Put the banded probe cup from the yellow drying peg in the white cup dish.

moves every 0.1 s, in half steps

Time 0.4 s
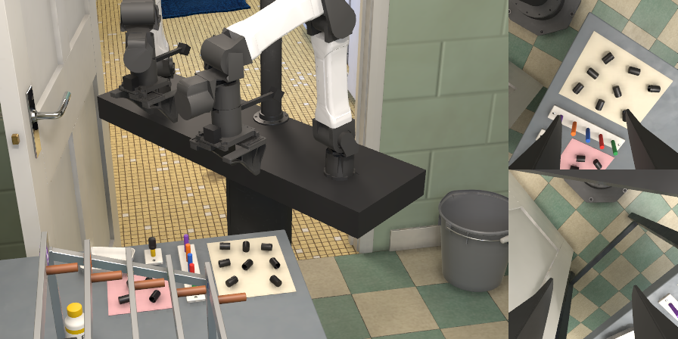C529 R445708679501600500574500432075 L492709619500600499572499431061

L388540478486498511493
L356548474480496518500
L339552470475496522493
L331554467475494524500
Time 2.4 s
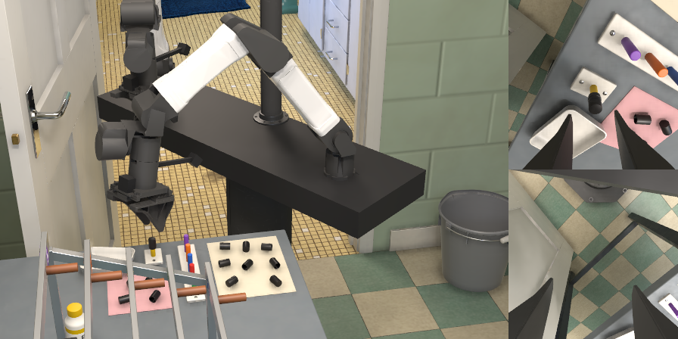C529 R445708679501600500574500432075 L446740612483597482573500432040

L496576487501498504500
L495564493499496506490
L494550497
L494538499
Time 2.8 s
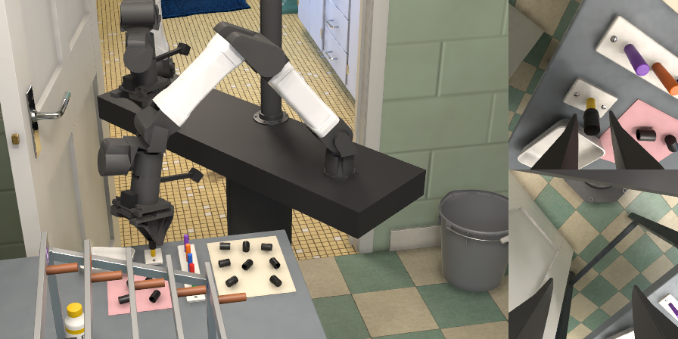C529 R445708679501600500574500432075 L446746611482597482574501433030

L494530499
hold
hold
L506524503504498499482
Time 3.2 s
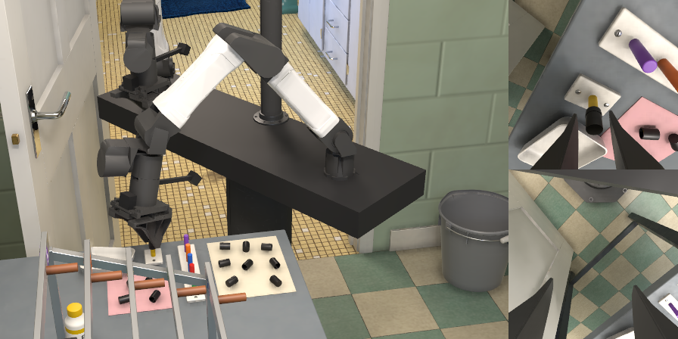C529 R445708679501600500574500432075 L445747610480596480574502433028

hold
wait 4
L500488500502498500500
L494456497499498504500
L493434496
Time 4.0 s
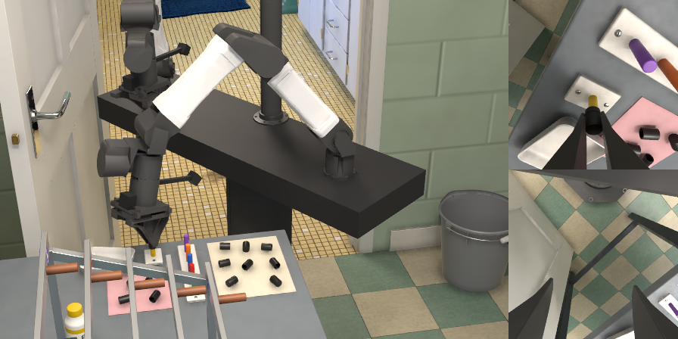C529 R445708679501600500574500432075 L445747610480596481574502433015

L489422496
L473424493502498502500
L455440491502498498500
L428462484
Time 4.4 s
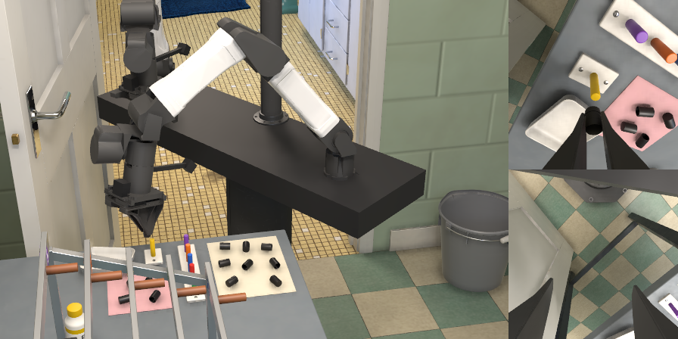C529 R445708679501600500574500432075 L440737609479596480574502433015

L412494479501498496500
L425544485
L444578497507500483500
L467586504
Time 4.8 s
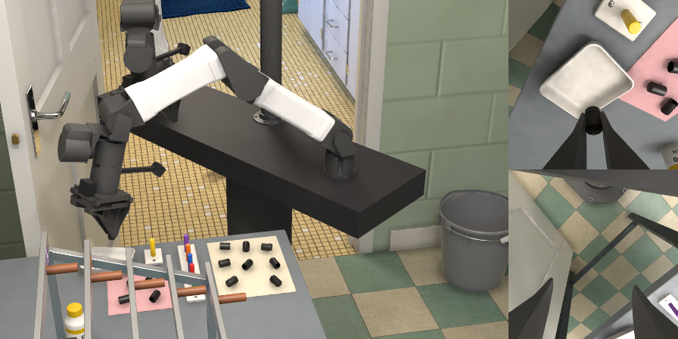C529 R445708679501600500574500432075 L425739604476595479574504433015

L483576505
L495552503
hold
hold
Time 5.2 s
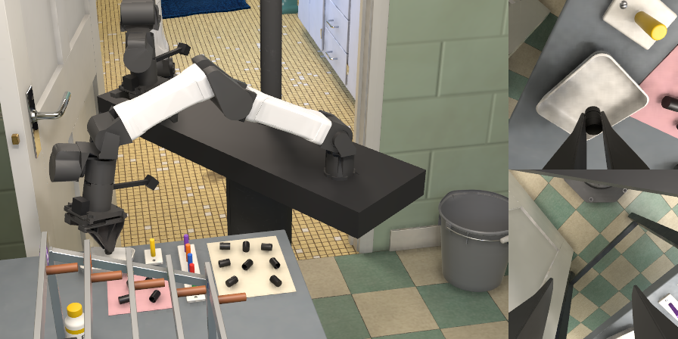C529 R445708679501600500574500432075 L423746604480596481574502432015

hold
L503530505
L507550505
L507562505
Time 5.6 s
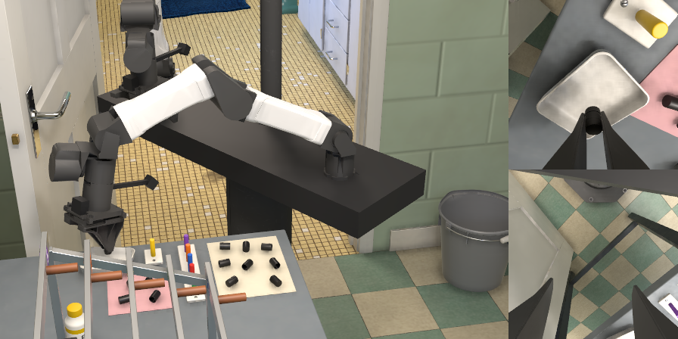C529 R445708679501600500574500432075 L423746604480596481574502432015

L509570508
L505564505
L499558504
L499550504
